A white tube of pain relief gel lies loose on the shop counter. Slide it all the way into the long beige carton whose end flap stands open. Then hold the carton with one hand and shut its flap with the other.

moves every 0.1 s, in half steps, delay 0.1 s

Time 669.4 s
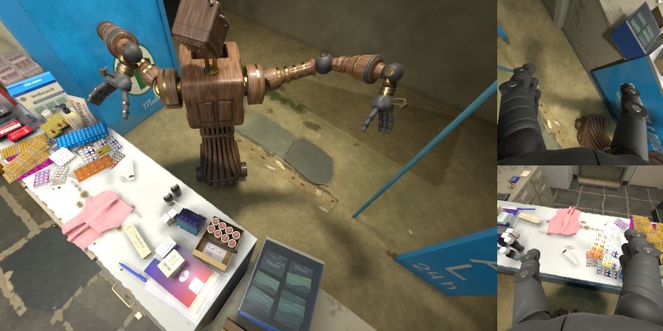C558 R373664415461556427409491541126t500425645i523574647m500574647r477574647e344649524 L655681415491578438410467473127t500576645i523426647m500426647r477426647e611668513

hold
R500496500 L500496500
R500488500e500490500 L500488500e500490500
R500478500e496480497 L500478500e500480500
R500470500e496470497 L500470500e500470500
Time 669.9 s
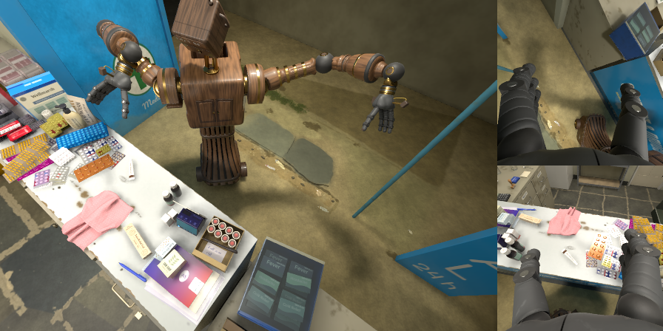C558 R373662415461556427409491541126t500425645i523574647m500574647r477574647e345648524 L655679415491578438410467473127t500576645i523426647m500426647r477426647e611667513

R500462500e501462502 L500462500e500462500
R500452500e508454507 L500452500e497450499
R501450502e512452509 L501450502e497446499
R501454502e507454505 L501452502e497452499
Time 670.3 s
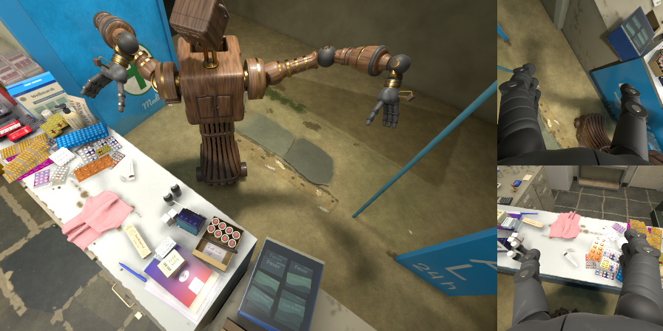C558 R373652415461556427409491541126t500425645i523574647m500574647r477574647e346639525 L655669415491578438410467473127t500576645i523426647m500426647r477426647e610658513

R500458500e500458500 L500456500e500458500
R500456500e500458500 L499456498e500456500
R500456500e500458500 L497456499e500458500
R498458501e499458498 L498458501e500458500
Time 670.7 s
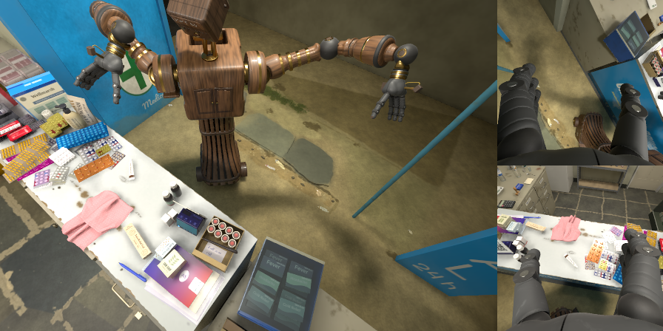C558 R373642415461556427409491541126t500425645i523574647m500574647r477574647e347629526 L655659415491578438410467472127t500576645i523426647m500426647r477426647e610648513

R500462500e496462497 L501462502e500462500
R500460500e500460500 L500460500e500460500
R500460500e499462498 L500460500e500462500
R500460500e500460500 L500460500e500462500
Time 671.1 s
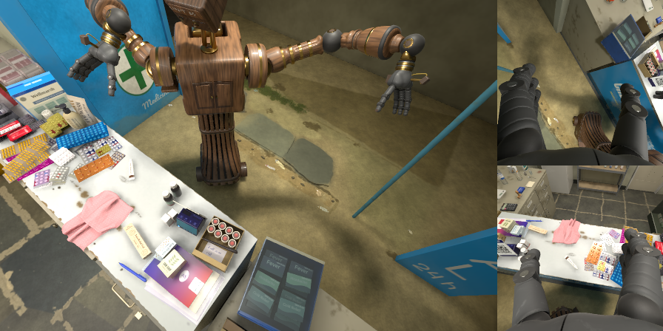C558 R373633415461556427409491541126t500425645i523574647m500574647r477574647e347620526 L655650415491578438410467473127t500576645i523426647m500426647r477426647e610638513

R500460500e500460500 L500460500e500460500
R500460500e500460500 L500458500e500460500
R500460500e497462499 L500460500e500462500
R498460501e498462501 L500460500e500462500
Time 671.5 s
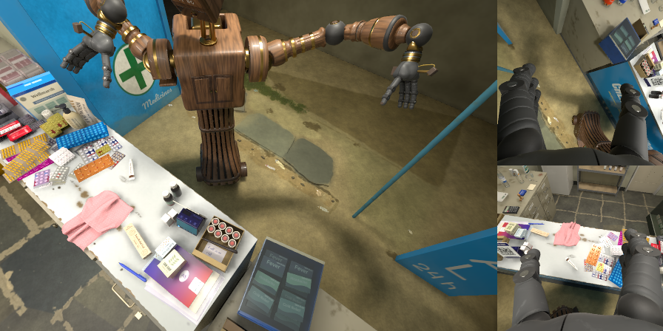C558 R373624415461556427409491541126t500425645i523574647m500574647r477574647e347611526 L655641415491578438410467473127t500576645i523426647m500426647r477426647e610629513

R498460501e501462502 L500460500e500462500
R501462502e500462500 L500462500e500464500
R501460502e499460498 L500460500e500462500
R500462500e494462497 L500462500e503464501
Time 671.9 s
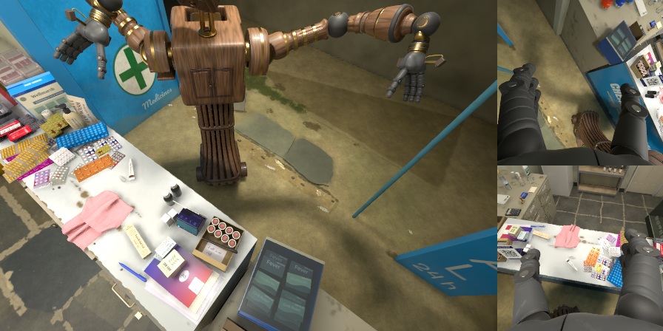C558 R373616416461556427409491541126t500425645i523574647m500574647r477574647e347602526 L655633415491578438410467473127t500576645i523426647m500426647r477426647e610621513

R500470500e485468490 L498470501e505476502
R500480500e485480490 L498480501e505486502
R500490500e495490496 L500488500
hold
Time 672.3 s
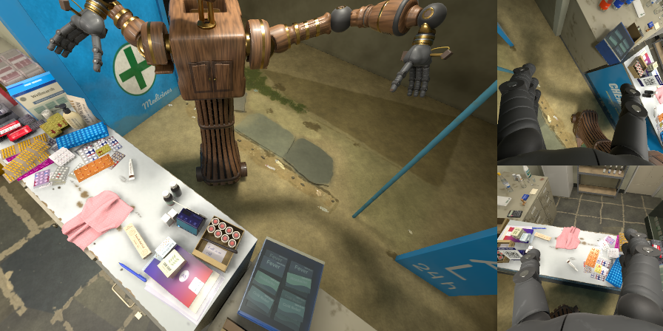C558 R373610415461556427409491541126t500425645i523574647m500574647r477574647e344595524 L655627415491578438410467473127t500576645i523426647m500426647r477426647e611615513

hold
hold
hold
R498498501
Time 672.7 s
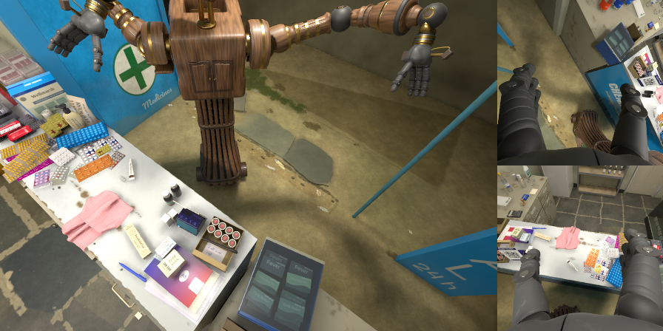C558 R374610415461556427409491541126t500425645i523574647m500574647r477574647e344595524 L655627415490578438410467473127t500576645i523426647m500426647r477426647e611615513

Ri500503499r500503499
Ri500512495r500512495
Ri500518491r500518491
Ri500518490r500518490
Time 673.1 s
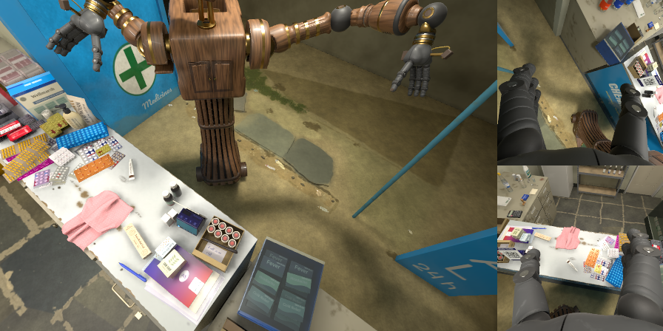C558 R373610415461556427409491541126t500425645i523580644m500574647r477580644e344595524 L655627415491578438410467473127t500576645i523426647m500426647r477426647e611614513

Ri500518487r500518487
Ri500513490r500513490
hold
Ri500504496r500504496
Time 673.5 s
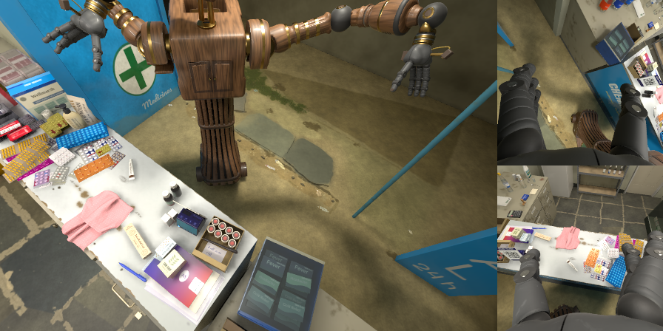C558 R373610415461556427409491541126t500424645i523600631m500574647r477600631e344595524 L655627415491578438410467473127t500576645i523426647m500426647r477426647e611614513

hold
Ri500501499r500501499 Li500497499r500497499
Li500489495r500489495
Li500480489r500480489
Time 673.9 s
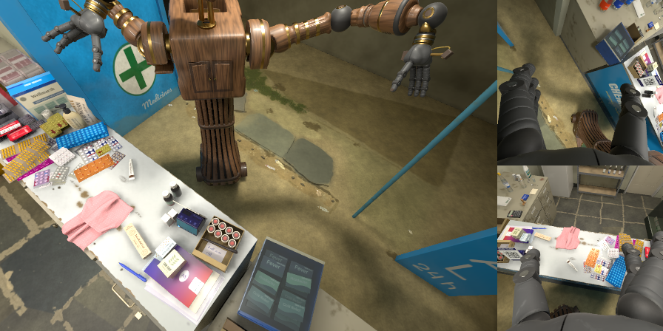C558 R373610415461556427409491541126t500424645i523603629m500574647r477603629e344595524 L655627415491578438410467473127t500576645i523425646m500426647r477425646e611614513

Li500481488r500481488
Li500484489r500484489
Li500489492r500489492
hold
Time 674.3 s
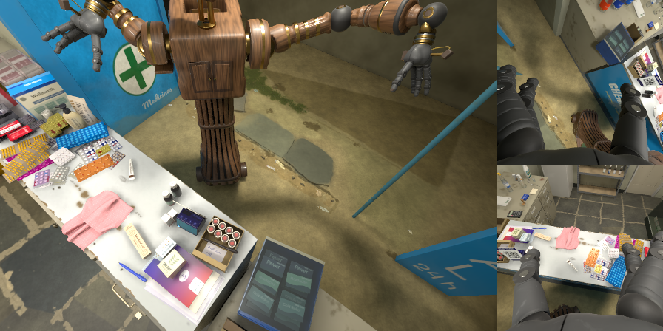C558 R373610415461556427409491541126t500424645i523603629m500574647r477603629e344595524 L655627415491578438410467473127t500576645i523404634m500426647r477404634e611614513

Li500495496r500495496
R500500500t500502500m500499500 Lt500498500m500502500
R511508487505504484500t500510500m500490500 L490516490495500512500t500490500m500510500
R526520468512508464500t500512500m500488500 L477540474490500528500t500488500m500512500
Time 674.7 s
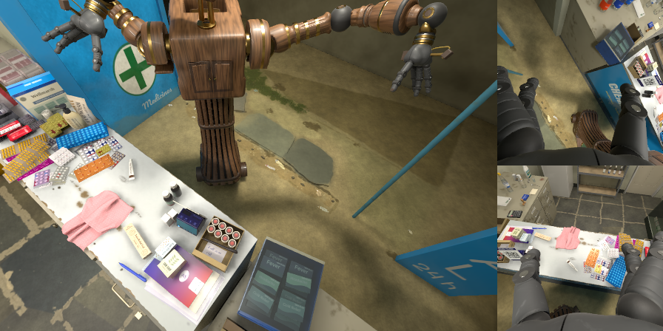C558 R374610415462557427409492542126t500426645i523603629m500573647r477603629e344595524 L655627415490577437410466473127t500575645i523398629m500427647r477398629e611614513

R541528450515514448500t500511500m500489500 L466560455486500546500t500489500m500511500
R553534439518518440500t500508499m500490499 L455572438483502557500t500491499m500511499
R559538436518522438500t500507499m500489499 L446572434483502561500t500493500m500511500
R560538438518524440500t500506500m500489500 L438562436485500560500t500494500m500511500e510598472
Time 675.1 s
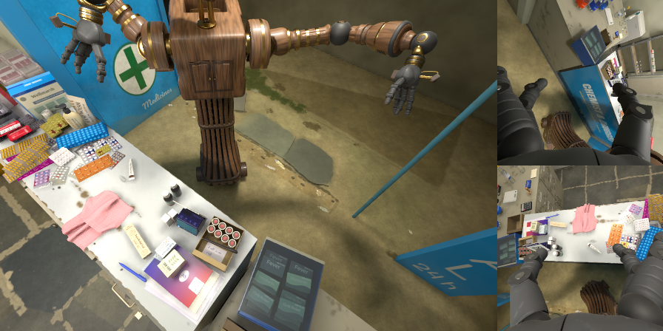C558 R384617404481577439418522553102t500438645i523603629m500558647r477603629e350582515 L645640404463561430429433479102t500562645i523397629m500442647r477397629e614628510

R561540440516526441500t500507500m500488500 L432556437488498561500t500494500m500512500e503612469
R564544438515530440500t500507500m500487500 L427554433489498563500t500493500m500512500
R568548433515532440500t500508500m500488500 L421554429496498564500t500492499m500512500
R570550432513532440500t500508500m500488500 L412552427505498563500t500492499m500512500
